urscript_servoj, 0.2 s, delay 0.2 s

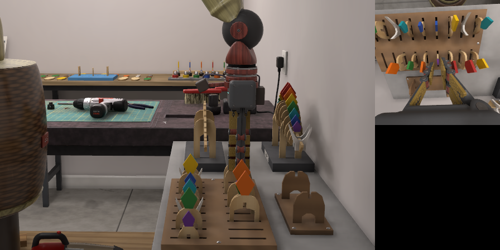R joints 17 41 30 74 0 36 -15, 654 -185 80, 0 0 -100, 3 100 0, 18. Torso joints 414. Camera 527 -1311 382, 2 98 -19, 100 -2 0
servoj([0.2912, 0.7079, 0.5235, 1.2848, 0.0065, 0.6232, -0.2635])
rq_move(220)
set_torso([0.414])

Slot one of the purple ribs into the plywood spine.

servoj([0.2882, 0.7115, 0.5226, 1.2820, 0.0060, 0.6235, -0.2609])
